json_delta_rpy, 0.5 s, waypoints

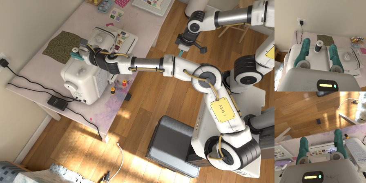R 355 -190 316, 0 0 -100, 0 100 0, 72. L 750 51 369, 93 -17 -34, -18 -98 0, 52. Camera 413 401 950, 7 -44 -90, -91 -39 12

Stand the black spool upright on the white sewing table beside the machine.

{"right": {"rotation": {"roll": 0.0, "pitch": -0.1, "yaw": 0.0}}, "left": {"position": {"x": 35.1, "y": -9.1, "z": -46.7}, "rotation": {"roll": -0.2, "pitch": -0.2, "yaw": -0.4}}}
